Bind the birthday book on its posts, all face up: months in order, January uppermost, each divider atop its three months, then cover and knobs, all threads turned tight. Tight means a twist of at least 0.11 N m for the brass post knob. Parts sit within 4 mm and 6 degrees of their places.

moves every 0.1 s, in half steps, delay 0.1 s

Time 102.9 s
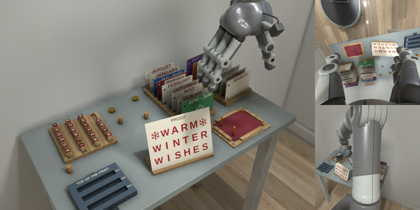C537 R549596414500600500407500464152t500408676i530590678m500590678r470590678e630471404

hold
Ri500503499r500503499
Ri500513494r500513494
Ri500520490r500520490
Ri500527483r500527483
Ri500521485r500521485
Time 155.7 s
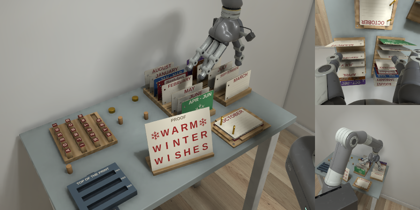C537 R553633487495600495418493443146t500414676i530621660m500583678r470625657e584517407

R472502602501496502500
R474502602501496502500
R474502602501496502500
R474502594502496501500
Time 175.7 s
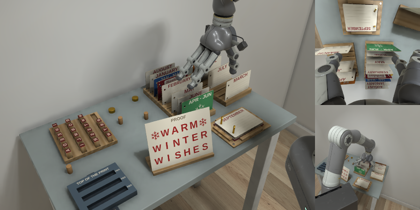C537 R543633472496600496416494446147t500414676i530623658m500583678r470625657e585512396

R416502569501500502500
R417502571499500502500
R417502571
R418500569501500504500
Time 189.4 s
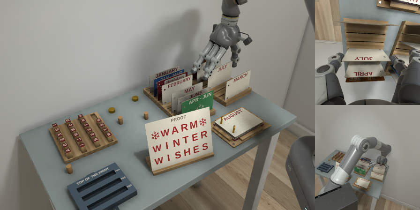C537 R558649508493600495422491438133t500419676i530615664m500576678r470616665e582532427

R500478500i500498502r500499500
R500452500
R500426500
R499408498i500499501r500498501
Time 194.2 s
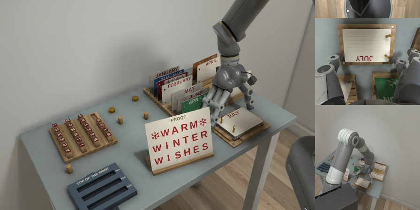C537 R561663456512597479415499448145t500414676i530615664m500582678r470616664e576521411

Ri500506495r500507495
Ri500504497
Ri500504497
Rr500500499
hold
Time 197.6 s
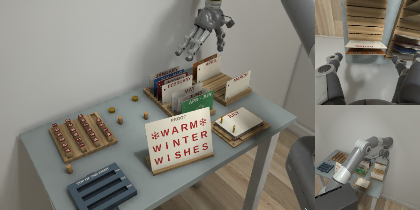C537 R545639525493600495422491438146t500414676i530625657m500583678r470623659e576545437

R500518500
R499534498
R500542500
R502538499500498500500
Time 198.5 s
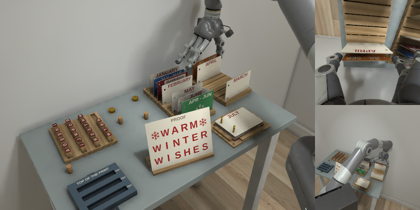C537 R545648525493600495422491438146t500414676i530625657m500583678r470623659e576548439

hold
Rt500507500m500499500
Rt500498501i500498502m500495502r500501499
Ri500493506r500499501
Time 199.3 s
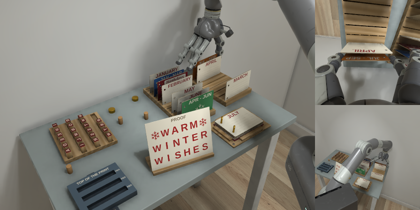C537 R545648525493600495422491438133t500418676i530617663m500575678r470618662e576547439

Ri500497502r500494504
R500496500i500498502m500495500
R500478500
R500454500
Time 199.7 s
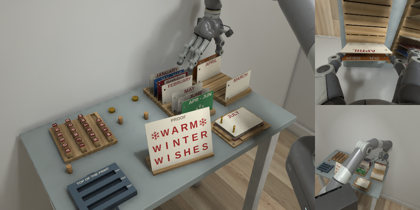C537 R545648525493600495422491438133t500419676i530613666m500575678r470612667e576547439

R502428499
R502412499i500501499r500500501
R499402498
R502404491498500499500
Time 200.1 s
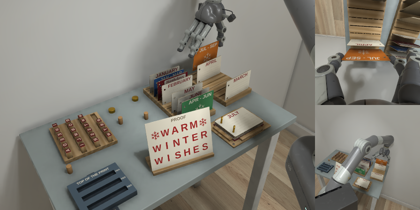C537 R546631525493600495422491438133t500419676i530612667m500575678r470613666e577543436

R511430461495502497500i500499500r500501499
R520464427494502495500r500503498
R524490407494502493500
R524506401492502494500
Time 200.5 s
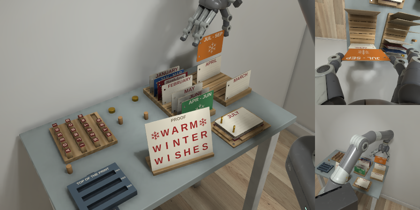C537 R548618514495600493422491439133t500419676i530611667m500575678r470615665e579533428

R524514401492502494500r500502498
R526514400492502494500
R526512398492502494500
R526512400492502494500
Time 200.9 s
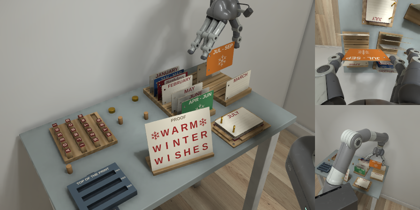C537 R554621492499599488420492440133t500419676i530611667m500575678r470613666e582521413

R526514400491502492500
R526514400491502492500
R526512400492502494500
R526512400492504494500
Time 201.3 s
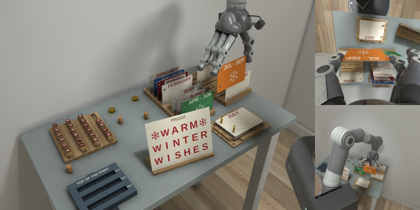C537 R560624470503599483419493442133t500419676i530611667m500575678r470613667e586513399

R526514400491504492500
R524518405492502494500
R519540419493502496500
R515560439493502496500
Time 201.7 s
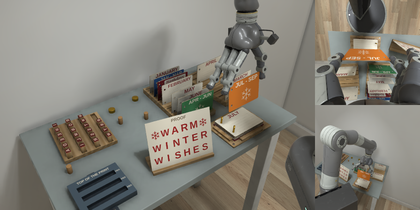C537 R565628449506598479417493444133t500419676i530611667m500575678r470613667e591508386

R507570469
R498566494
R488546516
R480528529502502499500
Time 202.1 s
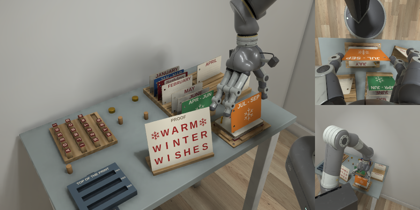C537 R566642443508597476417493445133t500419676i530611667m500575678r470613667e589509390

R475524535501504498500
R476526532503504497500
R480532529503504497500
R484536522503504497500
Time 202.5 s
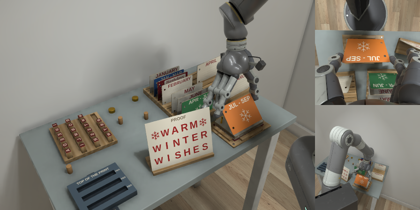C537 R561648451509597477415496447133t500419676i530611667m500575678r470613667e583513398

R488540516503502497500
R492538509505500496500
R497524503e496508514
hold
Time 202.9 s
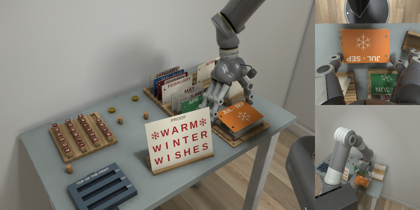C537 R559656454512597479415499448133t500419676i530611667m500575678r470613667e578518405

hold
R500498500
R501500502
R507502508
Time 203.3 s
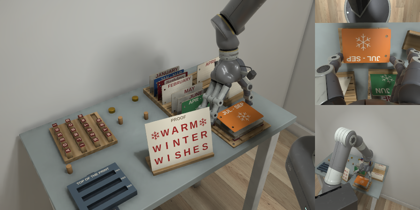C537 R559656454512597479415499448133t500419676i530611667m500575678r470613667e578518406

R511504515498498501500
R508504512
R502504506
R500508500
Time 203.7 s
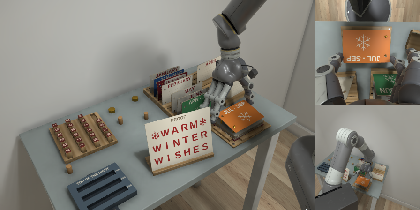C537 R561657456512597478415498447133t500419676i530611667m500575678r470613667e579519408

R500514500
R500524500
R500530500t500502500m500496501r500504497
R499522498t500501500m500499500r500501499
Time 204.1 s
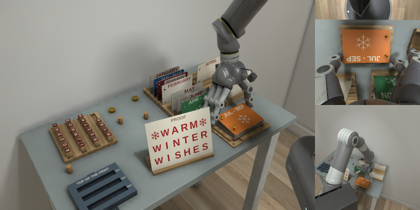C537 R560661456512597478415499447133t500419676i530611667m500575678r470613667e578520410

Rt500499500m500501500r500501500
Rt500498500m500502500
Rt500496500m500503500r500501499
Rt500496500m500504500r500499501
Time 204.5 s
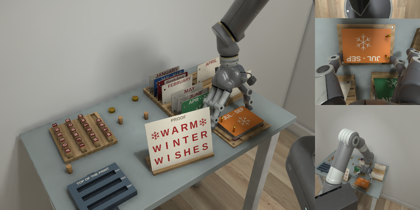C537 R560663456512597478415499447137t500417676i530611667m500577678r470612667e577521411

Ri500506496m500507500r500506496
Rt500499500i500510493r500509493
Ri500510493r500507494
Rt500501500i500507494r500505495
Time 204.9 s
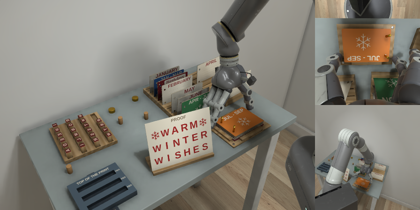C537 R560663456512597479415499447147t500413676i530619662m500584678r470618663e577521411

Rr500505495
Ri500502498
Ri500505496
Ri500505496
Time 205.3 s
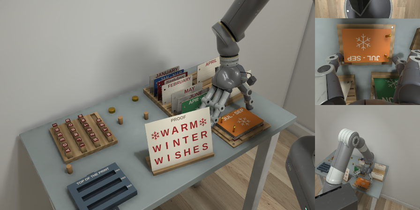C537 R560663456512597479415499447147t500414676i530620661m500584678r470623658e577521411

hold
R500496500
R500478500505500503500i500501499
R500454500509500508500
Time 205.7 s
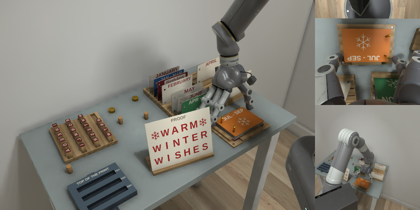C537 R560662456512597479415499447147t500414676i530623658m500584678r470624657e577521411

R503426497514500512500
R499406498517500516500r500501500
R484402501517500516500
R462410505515500514500
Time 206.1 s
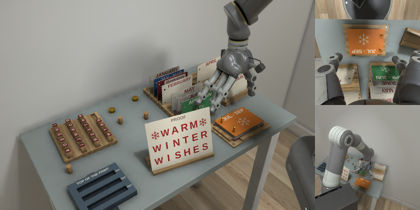C537 R560645456502600490415496447147t500414676i530623658m500584678r470625656e585512397

R431438513509500510500
R407468518502500508500
R396492521
R400502522497500505500
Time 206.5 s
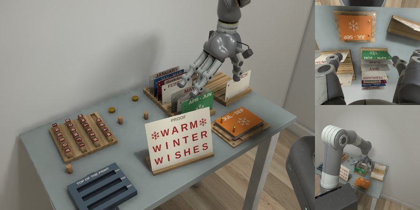C537 R543633459494600496416493447147t500414676i530623658m500584678r470625657e588509388

R425518521
R453532518
R477528513
R493514506
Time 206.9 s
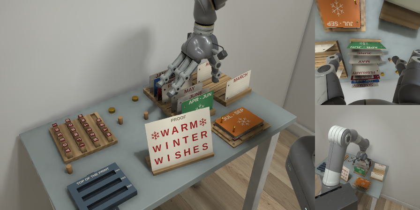C537 R529638463493600495416491447147t500414676i530623658m500584678r470625657e579514397

R501506502
hold
R498504501
hold
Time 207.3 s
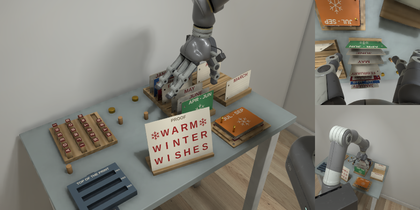C537 R528639464493600495416491447147t500414676i530623658m500584678r470625657e578515399

R500500500
hold
R500502500
R500516500
R500532500500498500500
R500540500
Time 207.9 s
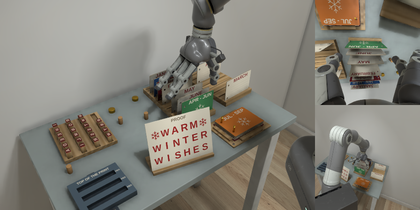C537 R528641464493600495416491447147t500414676i530623658m500584678r470625657e578515400

R500538500500498500500
R499524498
hold
hold
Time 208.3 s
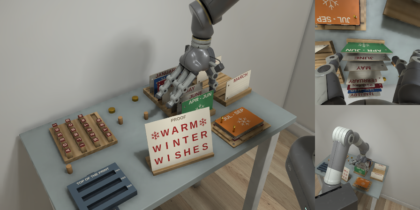C537 R528648464493600495417491445147t500414676i530623658m500584678r470625657e576517403

Rt500504500m500494500
Rt500512500m500487500
Rm500488500
Rt500507500m500499500
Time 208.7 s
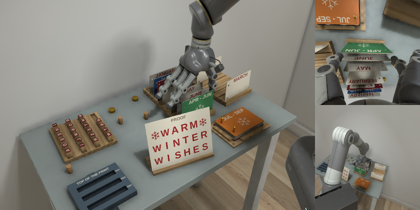C537 R528648464493600495417491445135t500419676i530623658m500578678r470625657e576517403

Rt500498501i500500499m500494502r500498501
Ri500498502r500496504
Rt500500501i500497503m500490502r500493506
Rt500504501i500498501m500494501r500492506
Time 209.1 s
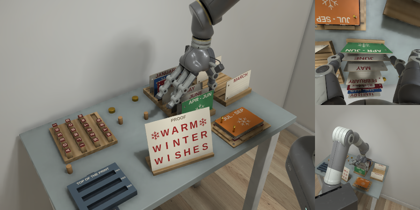C537 R528648464493600495417491445134t500419676i530620661m500576678r470623659e576517403

Ri500498501r500495504
Rt500504501i500497502r500496503
Rt500503501i500494504r500496503
R500496500
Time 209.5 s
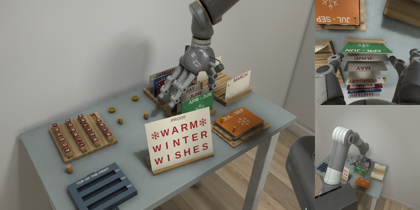C537 R528648464493600495417491445133t500419676i530617663m500575678r470615665e576517403

R500478500
R500454500
R502426499
R502406499
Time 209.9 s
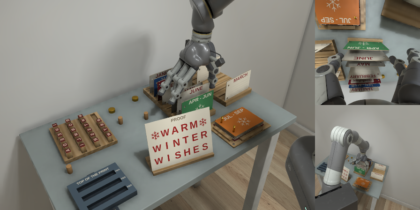C537 R528641464493600495417491445133t500419676i530612666m500575678r470612667e577516401

R502398499
R511404495498500499500
R539442478494498493500
R572486462489498491500
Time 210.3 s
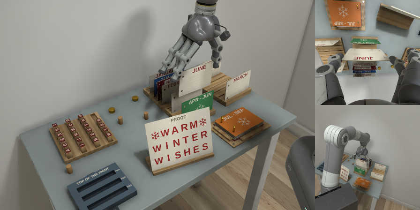C537 R530621463493600495417491445133t500419676i530612666m500575678r470612667e583511392

R587516455486500489500
R589528454486500489500
R589532450486498488500
R590534452486498488500
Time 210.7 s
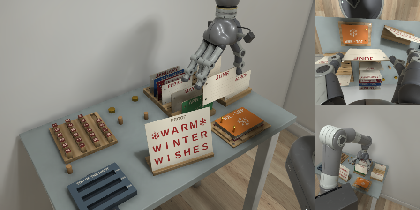C537 R549624453500599486417492445133t500419676i530612666m500575678r470612667e588508386

R584542454486498489500
R574552461489498491500
R546564478491498492500
R515568495
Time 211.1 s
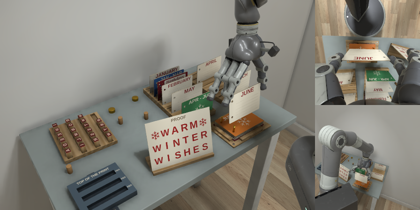C537 R566634443507597478417493444133t500419676i530612666m500575678r470612667e591508385

R491554513499502498500
R481534527
R476524532502504499500
R474526533503504497500
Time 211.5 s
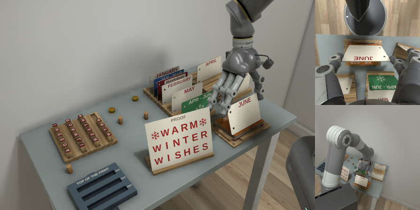C537 R564644447508597476416494445133t500419676i530612666m500575678r470612667e586511394

R478532530503504497500
R482538522503504497500
R488542516505502494500
R493538511
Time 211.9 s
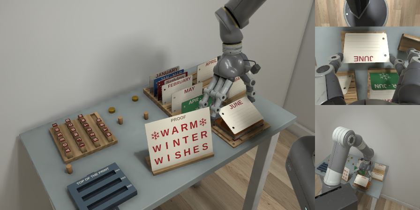C537 R560652453511597478415497448133t500419676i530612666m500575678r470612667e581516402

R497522505504500499500
hold
R499500498
R499500498500500500500
